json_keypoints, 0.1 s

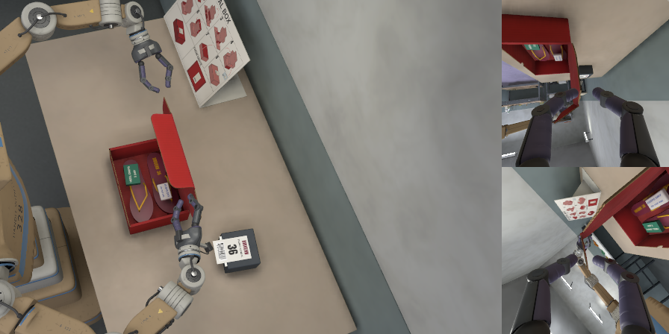R 537 -134 301, 24 95 -20, -66 1 -75, 23, tips 0 -20 146, 0 19 147. L 585 270 256, 22 -81 -55, 97 20 10, 21, tips 0 19 146, 0 -19 147. Base. Camera 284 -568 1760, 29 30 -91, 93 -33 19
{"right": {"points": [508.7, -248.4, 324.6, 551.5, -134.5, 316.9, 523.3, -134.1, 284.7], "thumb": [0.0, -20.4, 146.4], "index": [0.0, 19.0, 146.8]}, "left": {"points": [557.9, 367.0, 321.7, 604.8, 274.3, 258.3, 564.4, 266.0, 254.0], "thumb": [0.0, 19.3, 146.0], "index": [0.0, -18.8, 146.6]}, "base": [0.0, 0.0, 0.000]}

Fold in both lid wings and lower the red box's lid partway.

{"right": {"points": [524.6, -287.3, 332.7, 567.8, -175.8, 309.7, 531.3, -173.8, 288.9], "thumb": [0.0, -19.5, 146.2], "index": [0.0, 19.5, 146.8]}, "left": {"points": [557.8, 366.7, 321.7, 604.9, 273.9, 258.3, 564.4, 265.7, 254.0], "thumb": [0.0, 19.1, 146.2], "index": [0.0, -19.0, 146.7]}}
